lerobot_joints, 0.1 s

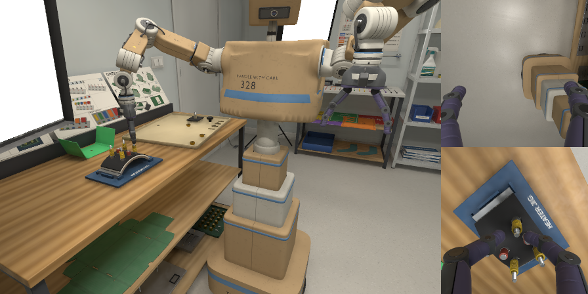R joints -47 133 24 97 -53 22 81, 387 -453 130, 0 0 -100, 63 77 0, 24, tips 0 -21 146, 0 20 147. L joints 144 35 -134 100 -75 39 -126, 389 332 285, 0 0 -100, 0 -100 0, 126, tips 0 75 146, 0 -74 147. Torso joints 499. Base. Camera 1097 302 485, -83 -41 -38, -44 90 -2
{"right_j1.pos": -47.3, "right_j2.pos": 133.2, "right_j3.pos": 23.6, "right_j4.pos": 97.4, "right_j5.pos": -53.5, "right_j6.pos": 22.5, "right_j7.pos": 81.2, "right_grip.pos": 19, "right_thumb_x.pos": 0.0, "right_thumb_y.pos": -20.5, "right_thumb_z.pos": 145.6, "right_index_x.pos": 0.0, "right_index_y.pos": 20.4, "right_index_z.pos": 146.6, "left_j1.pos": 143.8, "left_j2.pos": 34.9, "left_j3.pos": -133.6, "left_j4.pos": 100.2, "left_j5.pos": -74.7, "left_j6.pos": 38.7, "left_j7.pos": -125.8, "left_grip.pos": 100, "left_thumb_x.pos": 0.0, "left_thumb_y.pos": 74.6, "left_thumb_z.pos": 146.0, "left_index_x.pos": 0.0, "left_index_y.pos": -74.0, "left_index_z.pos": 146.6, "t1.pos": 499.1, "forward.pos": 0.0, "left.pos": 0.0, "turn_left.pos": 0.0}

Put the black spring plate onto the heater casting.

{"right_j1.pos": -38.1, "right_j2.pos": 129.4, "right_j3.pos": 19.5, "right_j4.pos": 102.7, "right_j5.pos": -57.3, "right_j6.pos": 22.9, "right_j7.pos": 74.2, "right_grip.pos": 25, "right_thumb_x.pos": 0.0, "right_thumb_y.pos": -24.5, "right_thumb_z.pos": 145.6, "right_index_x.pos": 0.0, "right_index_y.pos": 24.4, "right_index_z.pos": 146.6, "left_j1.pos": 143.8, "left_j2.pos": 34.9, "left_j3.pos": -133.6, "left_j4.pos": 100.3, "left_j5.pos": -74.7, "left_j6.pos": 38.6, "left_j7.pos": -125.8, "left_grip.pos": 100, "left_thumb_x.pos": 0.0, "left_thumb_y.pos": 74.6, "left_thumb_z.pos": 146.0, "left_index_x.pos": 0.0, "left_index_y.pos": -74.0, "left_index_z.pos": 146.6, "t1.pos": 499.1, "forward.pos": 0.2, "left.pos": 0.0, "turn_left.pos": 0.0}
